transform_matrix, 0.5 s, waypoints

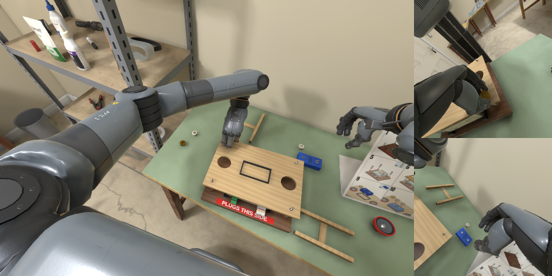R 543 -239 1082, -2 -1 -100, 98 22 -2, 30, tips 17 24 123, 26 70 124, 6 70 125, -13 40 67. L 537 89 928, -1 -1 -100, 100 9 -1, 16, tips 18 -30 123, 25 -65 125, 6 -61 124, -14 -43 56. Base. Camera 120 24 1494, 56 20 -80, 34 -94 0
right matrix: -0.215 0.976 -0.020 0.543 0.977 0.215 -0.013 -0.239 -0.008 -0.023 -1.000 1.082; gripper: 0.030; thumb: 0.017 0.024 0.123; index: 0.026 0.070 0.124; middle: 0.006 0.070 0.125; ring: -0.013 0.040 0.067
left matrix: -0.091 0.996 -0.013 0.537 0.996 0.091 -0.009 0.089 -0.008 -0.013 -1.000 0.928; gripper: 0.016; thumb: 0.018 -0.030 0.123; index: 0.025 -0.065 0.125; middle: 0.006 -0.061 0.124; ring: -0.014 -0.043 0.056
base: 0.000 0.000 0.000

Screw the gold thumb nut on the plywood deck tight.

right matrix: -0.215 0.976 -0.020 0.543 0.976 0.215 -0.013 -0.238 -0.008 -0.022 -1.000 1.083; index: 0.026 0.069 0.124; ring: -0.013 0.040 0.066
left matrix: -0.073 0.997 -0.009 0.537 0.997 0.073 -0.001 0.090 0.000 -0.009 -1.000 0.929; gripper: 0.002; thumb: 0.017 -0.033 0.123; index: 0.025 -0.062 0.125; ring: -0.013 -0.043 0.056
